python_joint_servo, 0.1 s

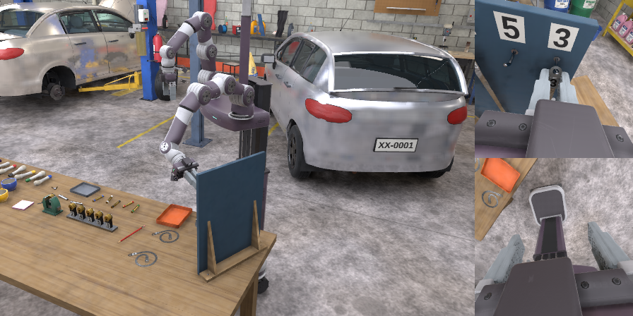R joints -16 6 -6 129 0 51 16, 333 -109 588, 0 0 -100, 0 -100 0, 94. L joints 21 61 22 62 95 -68 -38, 470 570 415, -20 91 -36, 98 21 -1, 15. Torso joints 995. Base. Camera 1002 1771 1135, -46 -78 -42, -87 49 3
right.servo_j([-0.283, 0.104, -0.112, 2.258, 0.000, 0.892, 0.283])
right.gripper.move(0.094)
left.servo_j([0.373, 1.071, 0.382, 1.079, 1.660, -1.179, -0.663])
left.gripper.move(0.015)
torso.move(0.995)
base.move(0.000, 0.000, 0.000)

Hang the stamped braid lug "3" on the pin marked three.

left.servo_j([0.369, 1.172, 0.381, 1.002, 1.560, -1.304, -0.602])
left.gripper.move(0.000)
